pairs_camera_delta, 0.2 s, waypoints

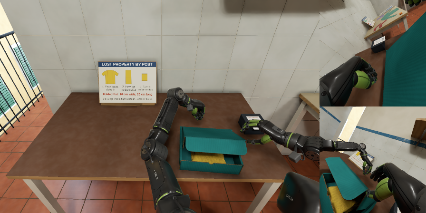R 372 123 748, -49 37 79, -41 -90 16, 34, tips 15 22 125, 21 71 126, 4 71 126, -13 72 122, -28 74 109. L 215 63 969, 20 78 59, -91 38 -19, 0, tips 15 -43 123, 21 -54 125, 4 -53 125, -13 -51 122, -28 -54 109. Base. Camera 1572, -1 -80 -60

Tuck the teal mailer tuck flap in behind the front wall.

R: position x=-25 y=+11 z=-15 rotation rx=+0.2 ry=+5.6 rz=+5.9 grip=+1 thumb thumb_x=+0 thumb_y=+0 thumb_z=+0 index index_x=+0 index_y=+1 index_z=+0 middle middle_x=+0 middle_y=+0 middle_z=+0 ring ring_x=+0 ring_y=+0 ring_z=+0 little little_x=+0 little_y=+0 little_z=+0 | L: position x=+24 y=+4 z=+22 rotation rx=+1.2 ry=-1.7 rz=+1.6 thumb thumb_x=+1 thumb_y=-4 thumb_z=-1 index index_x=+0 index_y=+5 index_z=-1 middle middle_x=+0 middle_y=+3 middle_z=+0 ring ring_x=+0 ring_y=+1 ring_z=+0 little little_x=+0 little_y=+1 little_z=+0 | base forward=+0 left=+0 turn_left=+0.0
